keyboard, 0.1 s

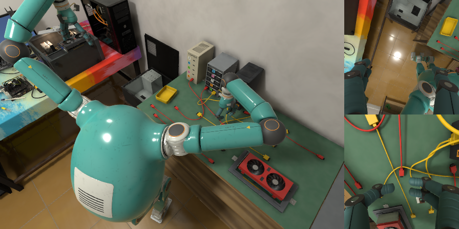R 245 836 631, 7 99 -10, 85 0 53, 26, tips 0 -22 130, 12 21 131, -12 21 131. L -474 501 866, 0 100 0, 91 0 -40, 126, tips 0 75 145, 12 -74 147, -12 -74 147. Base. Camera 1722, -3 79 62, 100 4 0

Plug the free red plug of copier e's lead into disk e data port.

R> f15
